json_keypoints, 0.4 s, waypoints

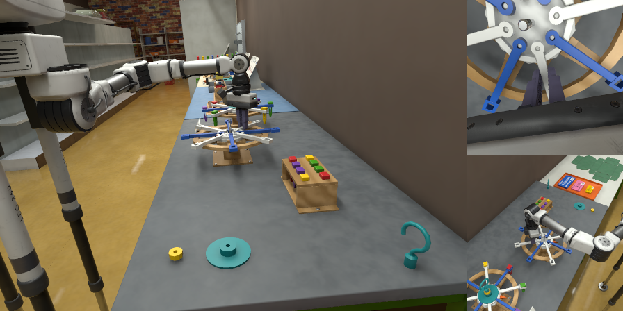R 738 244 106, 0 0 -100, -59 81 0, 11. Base. Camera 497 -791 402, 18 92 -36, 98 -21 -6
{"arm": {"points": [738.6, 243.5, 226.4, 747.3, 231.3, 106.4, 729.0, 256.2, 106.5]}, "base": [0.0, 0.0, 0.000]}

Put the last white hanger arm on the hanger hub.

{"arm": {"points": [738.2, 243.4, 226.4, 752.9, 223.7, 106.4, 723.4, 263.8, 106.5]}}
